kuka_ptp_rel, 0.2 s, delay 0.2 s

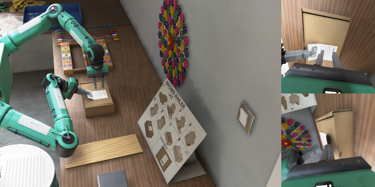R joints 65 25 -74 132 12 -107 169, 541 -46 897, 87 4 -50, -50 -1 -87, 0. L joints 117 11 -115 84 120 -71 155, 614 -23 919, 2 -8 -100, 100 2 2, 29. Torso joints 483. Base. Camera 477 -1476 1963, 20 77 -60, 97 -23 3

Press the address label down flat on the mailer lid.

R: PTP_REL {A1 0.00, A2 0.08, A3 0.00, A4 0.04, A5 0.02, A6 0.05, A7 0.03}
L: PTP_REL {A1 -1.21, A2 -1.00, A3 -0.53, A4 -0.55, A5 -0.83, A6 0.31, A7 0.50}
